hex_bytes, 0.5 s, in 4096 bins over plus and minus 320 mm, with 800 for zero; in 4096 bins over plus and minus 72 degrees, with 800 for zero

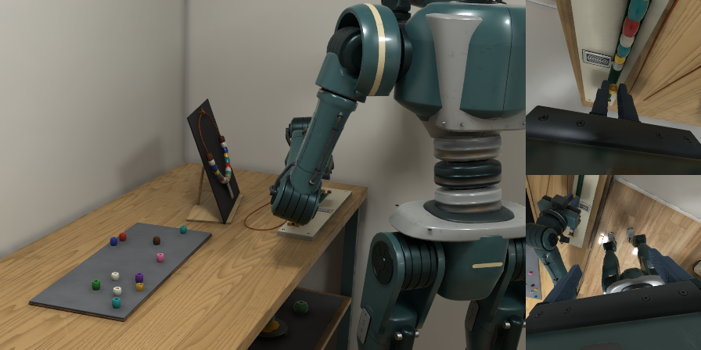R 299 240 1621, 0 100 0, 97 0 24, 110. L 148 547 1726, 18 86 47, -94 0 35, 15. Base. Camera 601, 1 28 96, 100 -4 0

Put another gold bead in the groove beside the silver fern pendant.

80080080080080080000084E80088F800800800BA7800800800
